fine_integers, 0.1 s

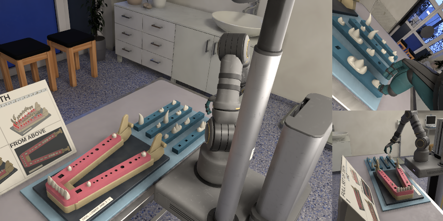R 270 -320 884, 0 0 -100, 100 0 0, 23, tips 13 22 104, 20 57 105, 5 57 105. Base. Camera -247 708 1608, 51 -67 -54, -77 -64 7
27002,-32014,88409,-22191,-22220,-70,2322,1254,2154,10446,1964,5726,10530,509,5745,10495,0,0,0

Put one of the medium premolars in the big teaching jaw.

27028,-31960,87589,-22191,-22223,-72,2377,1261,2121,10452,1967,5785,10540,512,5730,10466,-1,1,0
